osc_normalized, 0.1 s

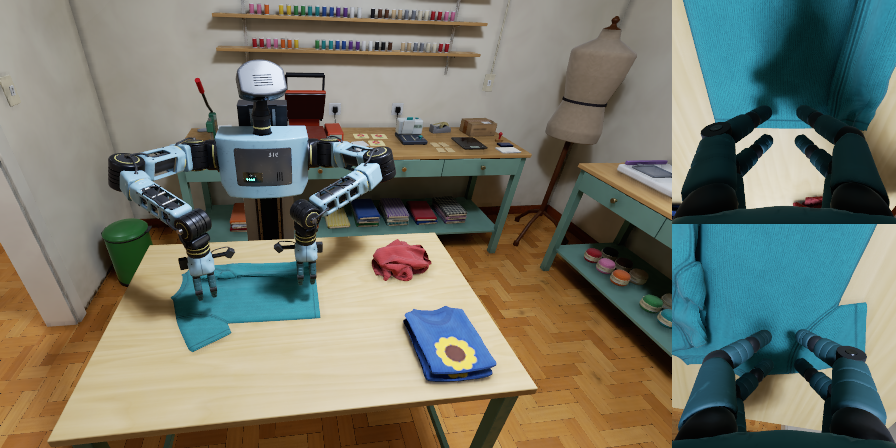R 518 -166 73, -1 0 -100, 97 25 -1, 24, tips 18 -20 131, 19 20 131, -19 20 131, -19 -20 131. L 478 121 66, 0 0 -100, -100 1 0, 25, tips 19 20 131, 19 -20 131, -19 -20 131, -19 20 131. Base. Camera 1333 63 788, -84 14 -53, 14 99 4

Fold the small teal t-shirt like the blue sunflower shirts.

[0.104, 0.002, -0.011, -0.007, -0.002, 0.044, 0.57, 0.000, 0.000, 0.000, 0.000, 0.000, 0.000, 0.000, 0.000, 0.000, 0.000, 0.000, 0.000, 0.095, -0.003, -0.005, 0.000, 0.000, 0.000, 0.56, 0.000, 0.000, 0.000, 0.000, 0.000, 0.000, 0.000, 0.000, 0.000, 0.000, 0.000, 0.000, 0.000, 0.000, 0.000]
